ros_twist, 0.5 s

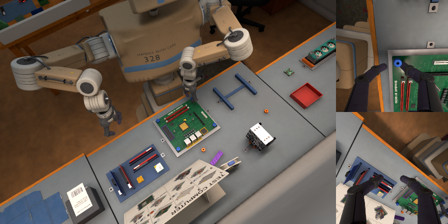R 310 -330 992, 0 0 -100, -71 70 0, 38, tips 0 -28 146, 0 27 147. L 229 65 845, 0 1 -100, 98 20 0, 29, tips 0 27 147, 0 -19 147. Base. Camera 794 -205 1866, -46 11 -88, 39 92 -8

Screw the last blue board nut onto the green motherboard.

right_twist: {linear: {x: -0.001, y: -0.001, z: 0.000}, angular: {x: 0.00, y: 0.00, z: 0.00}}
right_gripper: {position: 0.038}
right_thumb: {thumb_x: 0.000, thumb_y: 0.000, thumb_z: 0.000}
right_index: {index_x: 0.000, index_y: 0.000, index_z: 0.000}
left_twist: {linear: {x: 0.046, y: 0.045, z: 0.001}, angular: {x: 0.00, y: -0.01, z: -0.01}}
left_gripper: {position: 0.022}
left_thumb: {thumb_x: 0.000, thumb_y: -0.001, thumb_z: 0.001}
left_index: {index_x: 0.000, index_y: 0.000, index_z: 0.000}
cmd_vel: {linear: {x: 0.000, y: 0.000}, angular: {z: 0.000}}
